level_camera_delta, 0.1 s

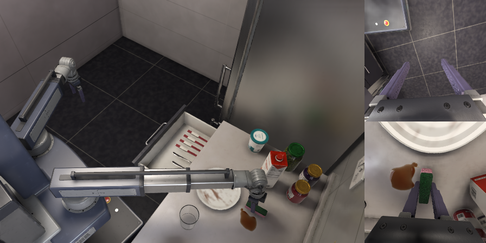R 380 1228 470, 17 98 -10, 51 0 86, 26. L -535 1233 1108, 0 100 0, -73 0 69, 80. Camera 1422, 4 79 61, 100 -5 0

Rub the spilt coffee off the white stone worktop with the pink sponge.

R499501500500500500490 L501500500
